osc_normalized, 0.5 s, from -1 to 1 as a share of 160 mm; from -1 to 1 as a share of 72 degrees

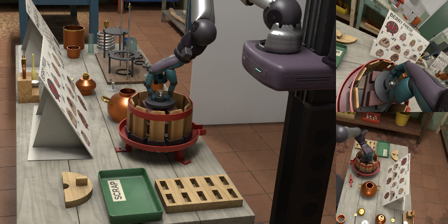R 431 3 178, 0 0 -100, 90 -45 0, 26, tips 13 26 124, 26 68 125, 5 67 124, -10 40 61, -21 39 55. Base. Camera 832 1543 799, -25 -89 -39, -97 24 6

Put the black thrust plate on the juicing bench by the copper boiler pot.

[-0.003, 0.000, 0.163, 0.000, 0.000, 0.000, 0.76, 0.000, 0.000, 0.000, 0.000, 0.000, 0.000, 0.000, 0.000, 0.000, 0.001, 0.003, -0.020, -0.006, 0.005, -0.016, 0.000, 0.000, 0.000]
